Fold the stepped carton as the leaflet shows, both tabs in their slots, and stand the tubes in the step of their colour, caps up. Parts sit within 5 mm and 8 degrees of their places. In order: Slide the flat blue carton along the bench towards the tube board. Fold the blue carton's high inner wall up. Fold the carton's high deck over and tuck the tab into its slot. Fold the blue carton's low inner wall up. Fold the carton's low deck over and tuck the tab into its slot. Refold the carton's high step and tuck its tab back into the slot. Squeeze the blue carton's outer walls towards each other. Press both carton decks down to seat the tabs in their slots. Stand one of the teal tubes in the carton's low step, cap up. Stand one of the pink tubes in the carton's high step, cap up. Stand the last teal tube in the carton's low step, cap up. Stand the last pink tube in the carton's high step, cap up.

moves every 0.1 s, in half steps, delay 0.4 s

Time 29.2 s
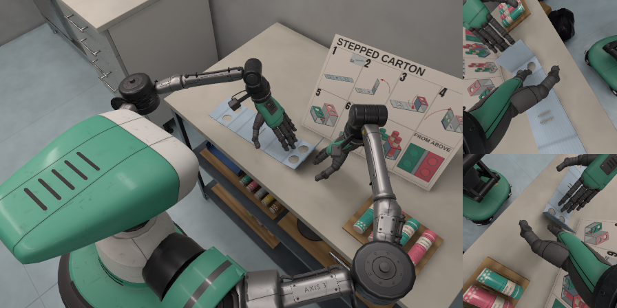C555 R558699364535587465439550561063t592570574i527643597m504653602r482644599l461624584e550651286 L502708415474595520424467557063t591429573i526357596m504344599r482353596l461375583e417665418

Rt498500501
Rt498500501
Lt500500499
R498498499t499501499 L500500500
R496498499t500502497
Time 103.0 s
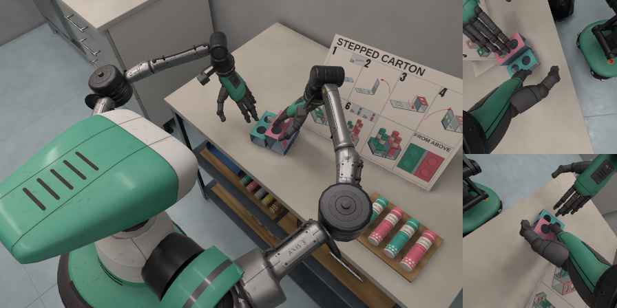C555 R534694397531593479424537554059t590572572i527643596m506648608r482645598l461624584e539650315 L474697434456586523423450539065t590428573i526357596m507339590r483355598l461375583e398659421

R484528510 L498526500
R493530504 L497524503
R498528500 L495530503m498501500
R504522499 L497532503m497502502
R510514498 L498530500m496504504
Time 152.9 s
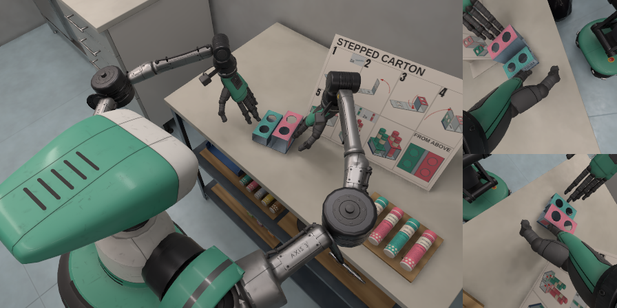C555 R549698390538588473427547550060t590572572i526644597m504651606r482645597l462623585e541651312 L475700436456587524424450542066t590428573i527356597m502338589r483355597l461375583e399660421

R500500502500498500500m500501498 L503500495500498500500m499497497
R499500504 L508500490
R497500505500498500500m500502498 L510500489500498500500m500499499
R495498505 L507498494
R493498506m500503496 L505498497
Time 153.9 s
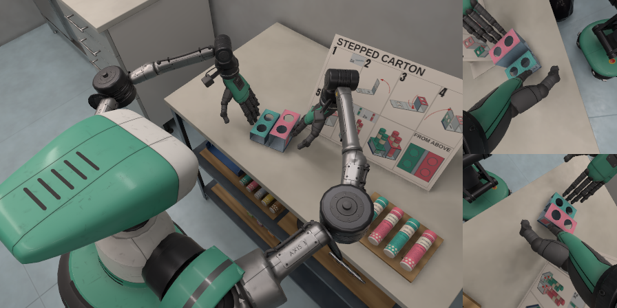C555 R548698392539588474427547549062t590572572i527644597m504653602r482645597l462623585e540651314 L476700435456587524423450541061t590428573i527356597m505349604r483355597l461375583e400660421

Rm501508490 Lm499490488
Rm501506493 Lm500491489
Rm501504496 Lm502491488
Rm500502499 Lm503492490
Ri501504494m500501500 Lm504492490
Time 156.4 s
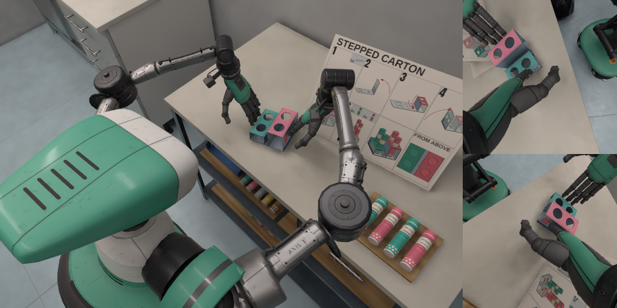C555 R547698393539588473427548549063t590572572i526647593m503653603r482645597l462623585e539651314 L477700434455586524424449540059t590428573i529357597m506352606r483355597l461375583e401660421

Ri504504493m504506493 L505498495i506495493m498494494r500504506
Rm502505492 Li504495493m498492491r501503503
Ri500505492m499505492 Li505495493m497491489r501500499
Ri497505492m496506491 Li505495493m497490487r501498497
R494498501i495505492m494508489 L503498497m496489486
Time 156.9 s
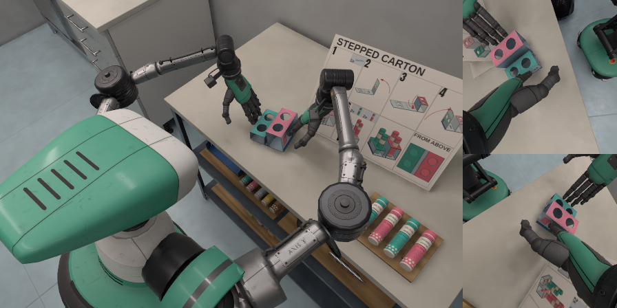C555 R546699393539588473427548549062t590572572i528646593m505652604r483645597l462623585e539651315 L477700434455586524424449539059t590428573i525357598m505351606r481354597l461375583e401660421

R498498500i495505492m494508491 L500498498i503495493m497490488
R500498500m497504496 L498498500i501495493m498491489
R501500498i502505493m501501500 L498496500i499495493m501492489
R503498495i507504493m506501500 L496496501i497497495m504492489
R505498495i510504493m509499502 L494496501i496498497m507493491
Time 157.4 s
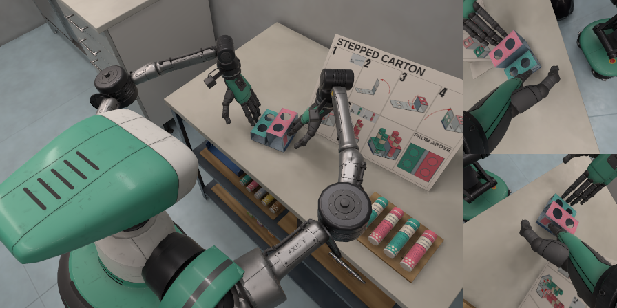C555 R546699393539588473427548549062t590572572i526646594m503651602r483645597l462623585e539651314 L477700434455586524424449540061t590428573i529355596m503349604r482356598l461375583e401660421

R509486494i509500497m509499501 L493494504i498502503m508497496
R511466493i504495505m501500500 L491486504i500503504m507501501
R507454494503500503500i497491511m496501499 L493478504497500495500i501505506m502506507
R496456501506500509500i494495508m495501499 L500476500492500485500i501504505m496505507
R491470504507500511500i494499502 L503482497492500485500m494502503
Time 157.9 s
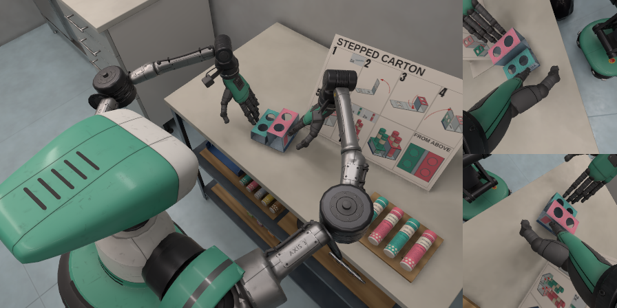C555 R548698392539588474427547549064t590572572i530648590m506653602r483645597l462623585e540651313 L476700435455586524424449540066t590428573i527351589m505343597r482356598l461375583e400660421

R495484503i497502499 L501492498496500491500
Rm499500500 Lm498500500
Ri499500500
hold
R496500499502502501500 L503500497498500499500
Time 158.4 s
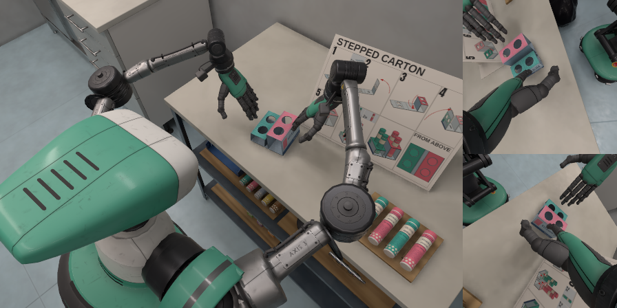C555 R548690392535591477424542550061t590572572i528642598m505653602r483645597l462623585e540648313 L475696435462590521420457542062t590428573i527356596m506347602r482356598l461375583e397660421

R480508492506508507500 L523512484494504491500
R466516486509512510500 L541522472490508484500
R460520495509510510500 L540524470492506485500
R465520510506506507500 L528518479e510504500
R475516516 L512514489
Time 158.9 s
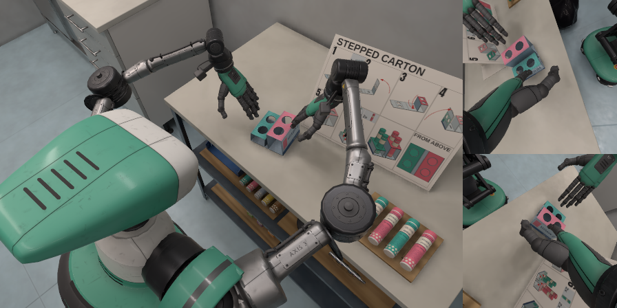C555 R547689392533592477424540552061t590572572i527643597m504653602r482645597l462623585e540648313 L476696435464591519419459543062t590428573i527356597m505346602r482356598l461375583e396660421

R486514510500500502500 L503512497
R495512503 L498514500
R500510498 L497514503
R503508497 L493516504
R503510497 L493520504m499502502
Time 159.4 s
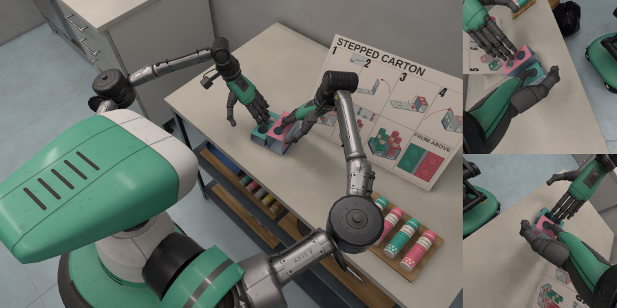C555 R539694393526594480426533558061t590572572i527643597m504653602r482645597l462623585e543652308 L484701429472595517418467547062t590428573i527356597m505346602r482356598l461375583e398662421

R505514497 L494518501m499504504
R505516497m500498502 Lm499507508
R507514496m501496504 Lm499511512
R509510496m501494506 Lm500514515
R509508496m501491510 Lm501514514
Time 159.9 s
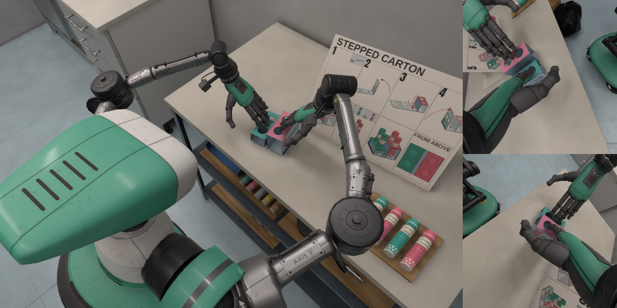C555 R539697392525595481425532558062t590572572i527643597m504655601r482645597l462623585e543653308 L483704430474595516417469547063t590428573i527356597m504343597r482356598l461375583e397664421

R509506496m502487514 Lm501514514
Rm501488514 Lm502513513
R507506496 Lm502512512
Rm501486514 Lm503511512
Rm500485516 Lm503510511
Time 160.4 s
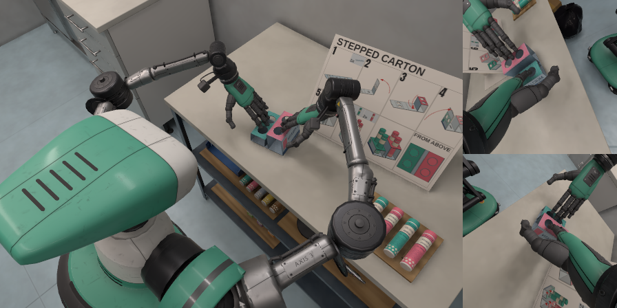C555 R540698392524595482425530558063t590572572i527643597m504657597r482645597l462623585e544654307 L483704430476596516417471547062t590428573i527356597m504346600r482356598l461375583e396665421

Rm500485515 Lm503511512
Lm502513513
Rm500489511 Lm502513513
Rm500490510 Lm501511511
R507512496m500491509
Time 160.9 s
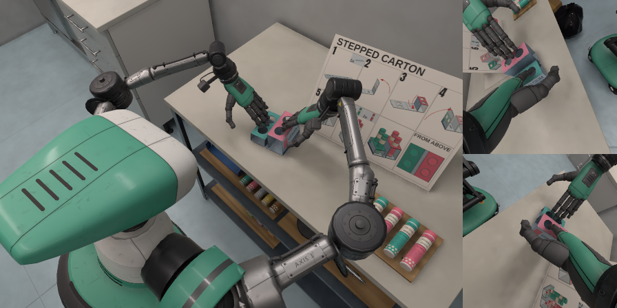C555 R540697392524596483424529559062t590572572i527643597m505655601r482645597l462623585e544654306 L483704430476596515416471547062t590428573i527356597m505345600r482356598l461375583e396665421

R509510496m500492509 Lm501510510
R509510496m500491509
R509510494m500491509 Lm500511511
Rm500491510 L497512503
R507508496m500488513 Lm500512512
Rm501485516 Lm501513513
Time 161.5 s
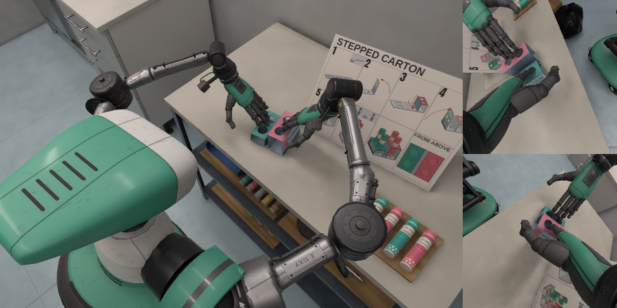C555 R540697391524596483424529558062t590572572i527643597m504656599r482645597l462623585e544654306 L483704430476596515416471547062t590428573i527356597m505345601r482356598l461375583e396665421

Rm502485516 Lm501514513
Rm502485516 Lm501515514
Rm502486514
Rm502490511 Lm502514513
Rm502493507 Lm502513513
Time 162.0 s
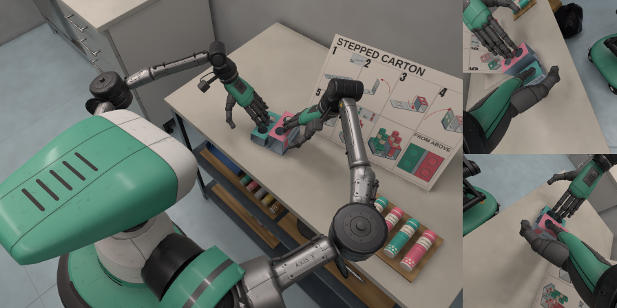C555 R541697391524596483424529558062t590572572i527643597m504656599r482645597l462623585e544654306 L483704430476596515417471547062t590428573i527356597m504346601r482356598l461375583e396665421

R502510500m502496504 Lm502511512
R499508502m501504495 L497512503m502511511
R499504502m500506492 Lm502512512
R497500503 L498512500
R495492505m499505492 L498508500m501511511
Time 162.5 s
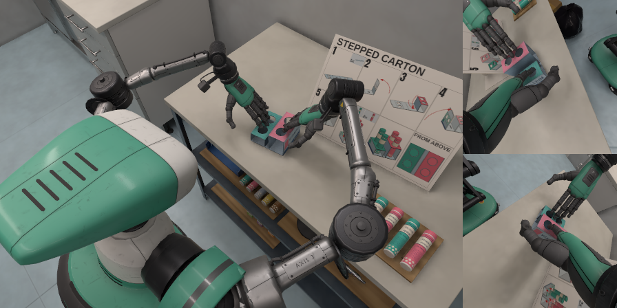C555 R541697391523596483424529559061t590572572i527643597m505654602r482645597l462623585e544654306 L483704430476596515416472547062t590428573i527356597m504346601r482356598l461375583e396665421

R495486505m499503496 L500500500m501510509
R499482502m500498503 L501494498m500508508
R502478500m500495507e497482503 L501488498m500506506
R503472497m500494509 L501482498m499501501
R503470497m500495506 L498474500m499496496
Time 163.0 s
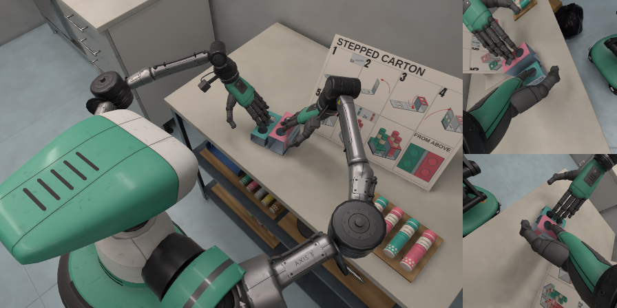C555 R540696391525595481425532558064t590572572i527643597m504660593r482645597l462623585e544653307 L484704429476596515416471547061t590428573i527356597m505347603r482356598l461375583e396665421

R501470496 L491462506m499493492
R497474495 L482454510m500496495
R492482494 L476444510500492500500
R490488492 L468438505500484500500e475472500
L445438503500478500500m500500501
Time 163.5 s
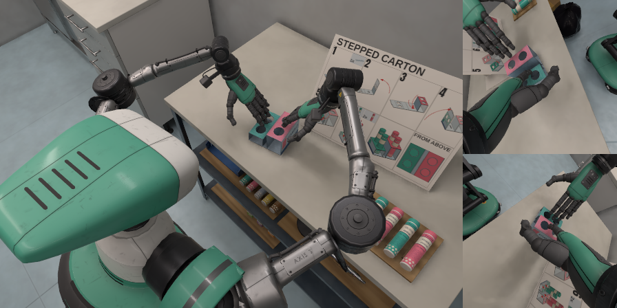C555 R541690391526595480425532558061t590572572i527643597m504654602r482645597l462623585e543650307 L484699429473595516418468547060t590428573i527356597m504349605r482356598l461375583e398663421

R497496497 L420444502500478502500
L402458503498480500500
L398472504498484500500
L413484504500488500500
L437490503500492502500
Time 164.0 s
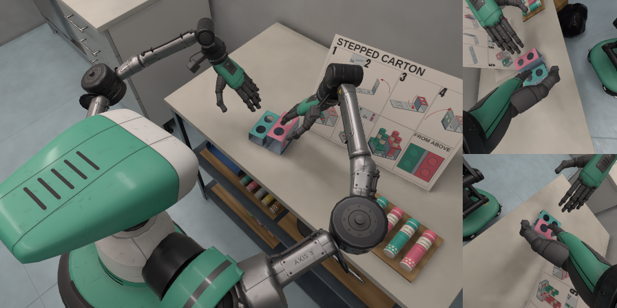C555 R539686390526595480425532558061t590572572i527643597m504653602r482645597l462623585e543648306 L474685431471595514413468537062t590428573i527356597m504346601r482356598l461375583e393657421

L467496500
L488498501
hold
L500500500
hold
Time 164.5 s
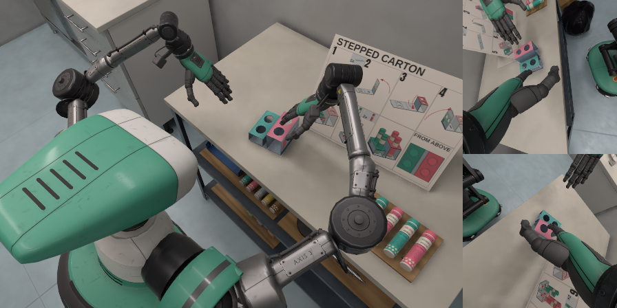C555 R539686390526595480425532558061t590572572i527643597m504653602r482645597l462623585e543648306 L453679431470595510409468527062t590428573i527356597m504347602r482356598l461375583e373657418

Rt501500499i500499502
Rt502484514i499491510m500494506r500491508l500499502
Rt492459534i499480518m501482515r502455523l503482514
Rt467440545i498473521m502466520r505411505l512439515
Rt433439536i498475516m502465516r507413465l516421484
Rt439456516i499482509m501476507r506448450l510442459
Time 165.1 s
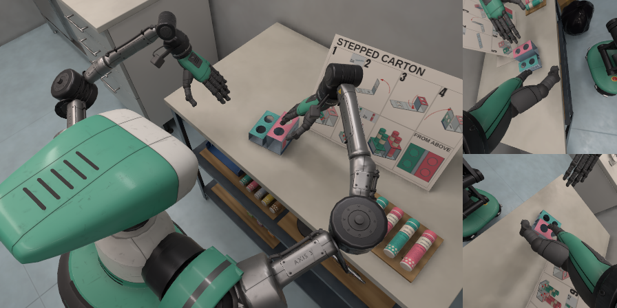C555 R539686390526595480425532558061t590572572i527643597m504653602r482645597l462623585e543648306 L453679431469595510409467527062t590428573i527356597m504347602r482356598l461375583e372657418

Rt463476502i499491504m500487502
Rr500498490l504499484
Rt491497499r500500494
Rl501501498
R511502487503502503500t495506501i500490501m500494500
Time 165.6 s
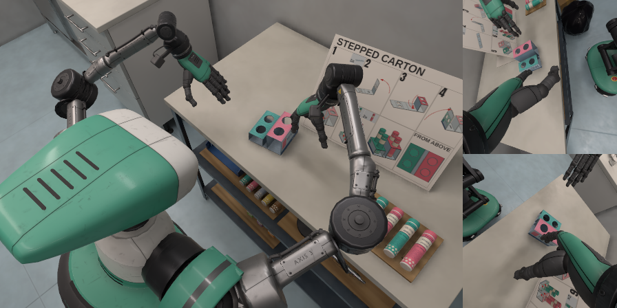C555 R539687390526595480425532558096t533497625i524609623m506612625r490542580l476540576e543648306 L453679431469595510409467527062t590428573i527356597m504347602r482356598l461375583e372657418

R531506466509508510500t499511501i500485501m500489500
R554510442511510514500t500511501i500486501m500488500
R570514422511510514500t500512500i500488500m500488500
R578520412510508514500t500512500i500488500m500488500
R579522409509508512500t500512500i500489500m500488500
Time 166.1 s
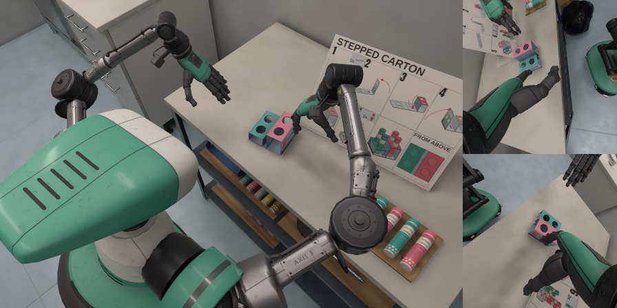C555 R540687389525595481425532558096t515489624i523603625m506605625r490540566l479539560e543648305 L453679431469595510409467527062t590428573i527356597m504347602r482356598l461375583e372657418

R580526411507508511500t500512500i500488500m500488500
R578528412507506511500t500511500i500495500m500488500
R578534412507506513500t500509500i500495500m500495500
R576542414510508514500t500503500m500495500
R565548427509508512500t500503500
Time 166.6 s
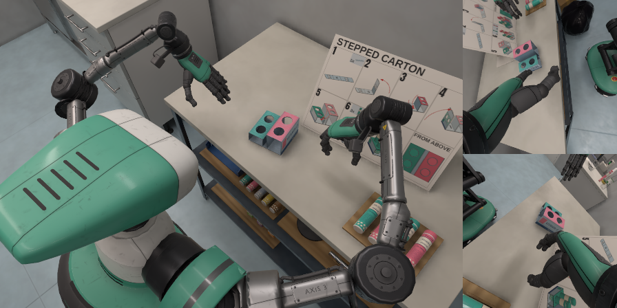C555 R556691371512599488427517567058t515509624i523580625m506585625r490540566l479539560e550655284 L453679431469595510409467527062t590428573i527356597m504347602r482356598l461375583e372657418

R546548450506508509500t501507499i500496499m500494499r500500499l500500499
R523536474503504505500t500501500i501500500m500499500r500501500l500499500
R508518490t500499500i500501500r500501500
Rr500500501l500500501
R500498500500500500500m500501500
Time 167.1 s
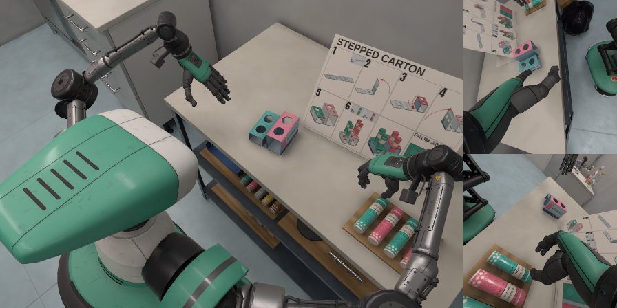C555 R575701350500600495431504572037t515520625i523572626m506573626r490540566l479539560e551661268 L453679431469595510409467527062t590428573i527356597m504347602r482356598l461375583e372657418

hold
hold
R501512506500498500500
R505526511502496500500
R504534509
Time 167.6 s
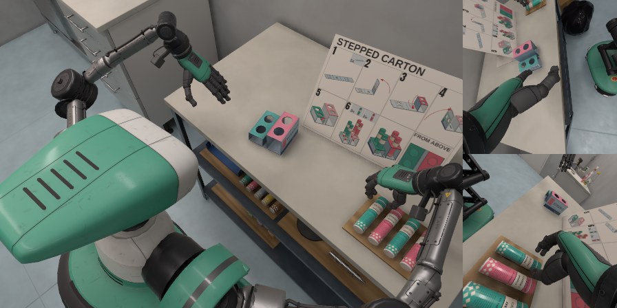C555 R578705347498600497432501573035t515522624i523572625m506571625r490540566l479539560e550663266 L453679431469595510409467527062t590428573i527356597m504347602r482356598l461375583e372657418

R503530503500498500500
R500524500
R500518498
R498510499
hold
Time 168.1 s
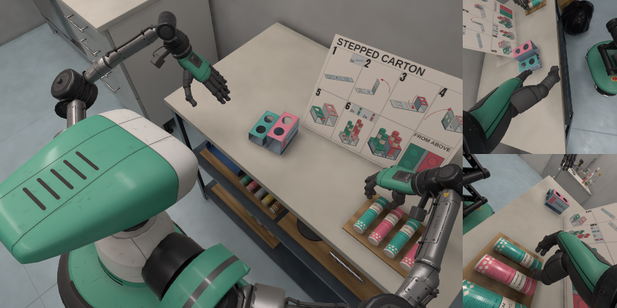C555 R579710349498600498431500572035t515522624i523572625m506572625r490540567l479539560e551664268 L453679431469595510409467527062t590428573i527356597m504347602r482356598l461375583e372657418

hold
hold
hold
R502500500t500503500i500497500m500497500
R503500497t500505500i500495500m500495500
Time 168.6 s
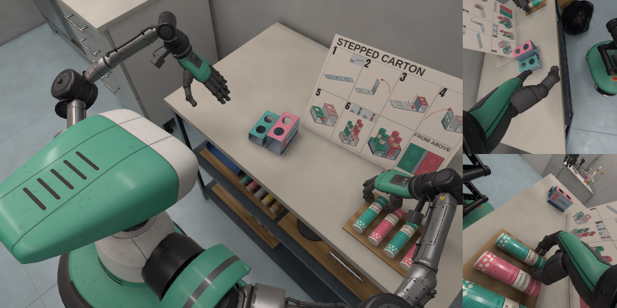C555 R579714349498600497430500572035t515522624i523572625m506572625r490540567l479539560e550666268 L453679431469595510409467527062t590428573i527356597m504347602r482356598l461375583e372657418

R503500495t500505500m500495500
R503498495t500504500i500495500m500495500
Rt500499500i500495500m500499500
Rt501511497i500495499m500495498r500500498l500500499
Rt502523493i499490497m500490496r500500497l501500497
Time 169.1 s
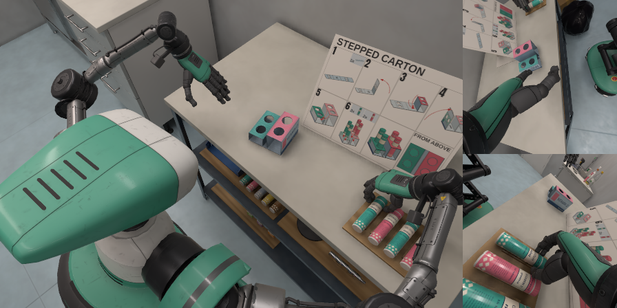C555 R579714348498600497430500572030t515524624i523569625m506569625r490540567l479539560e550666268 L453679431469595510409467527062t590428573i527356597m504347602r482356598l461375583e372657418

Rt503533488i498486495m499486494r500500497
Rt503531488i498485495m499486494r500500497l501501497
Rt503531488i498484494m499484493r500500497
R500490500r500500497l500500498
R498478500r500500497l500500498
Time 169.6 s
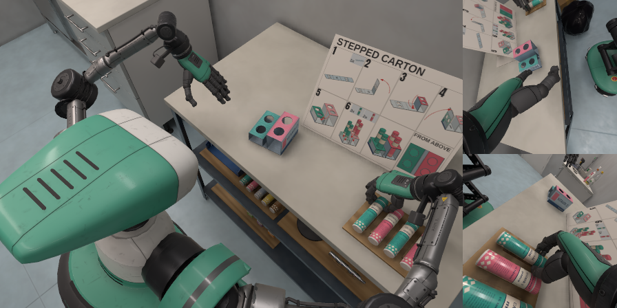C555 R580714348498600497430500572024t516527624i524566626m506566625r490540565l479539559e550666268 L453679431469595510409467527062t590428573i527356597m504347602r482356598l461375583e372657418

R492450508504496499500e500480500
R484426520510492498500m500485494r500501497l500501498
R468408540521484495500
R452406559531478491500l500501498
R442412575537474489500r499501498l500501498
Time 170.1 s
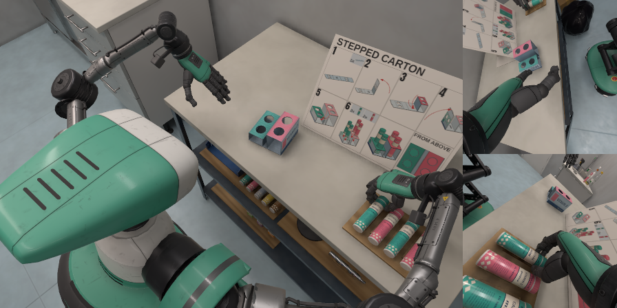C555 R580712348498600498430500572022t515528624i524566625m506565625r490540560l479540555e550665268 L453679431469595510409467527062t590428573i527356597m504347602r482356598l461375583e372657418

R435422583535474490500
R431436590533476492500
R428444595533476492500t503532487r500502499
R426454596533478492500
R425460598533478490500e500496551
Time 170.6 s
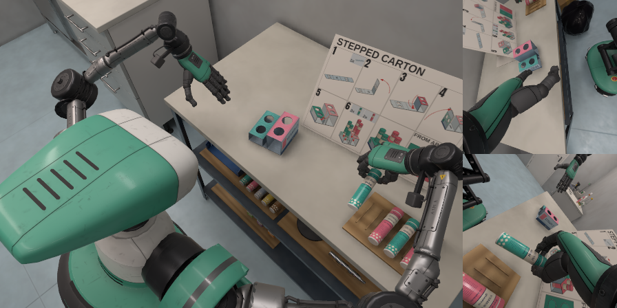C555 R571691360502598517421491560022t515528624i524565625m507565625r490541557l478541552e551660269 L453679431469595510409467527062t590428573i527356597m504347602r482356598l461375583e372657418

R423468599531478491500e497496556 Le498494499
R421474599531476493500
R421480599533476492500
R421486599535476492500
R419492599537476489500
